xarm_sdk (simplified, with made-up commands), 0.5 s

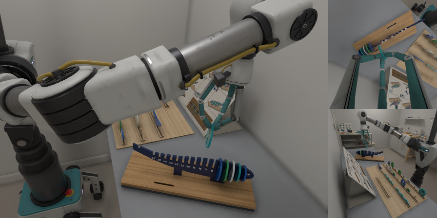R 602 -437 1078, -6 4 -100, -6 100 5, 1, tips 0 -5 199, 9 5 199, -4 2 199. Base. Camera 322 -785 1429, 29 76 -59, 95 -32 5
arm.set_servo_cartesian([601.6, -436.7, 1077.6, 177.3, -3.4, -176.5])
arm.set_gripper_position(4)
arm.move_thumb(0.0, -5.1, 198.6)
arm.move_index(9.2, 5.4, 199.1)
arm.move_middle(-4.0, 2.1, 199.4)
base.move(0.0, 0.0, 0.0)

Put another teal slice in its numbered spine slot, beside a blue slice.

arm.set_servo_cartesian([615.2, -469.4, 1059.7, 178.0, -3.0, -176.8])
arm.set_gripper_position(26)
arm.move_thumb(0.0, 5.3, 194.6)
arm.move_index(-6.5, -3.8, 192.4)
arm.move_middle(12.3, -7.4, 191.6)
base.move(0.0, 0.1, 0.0)
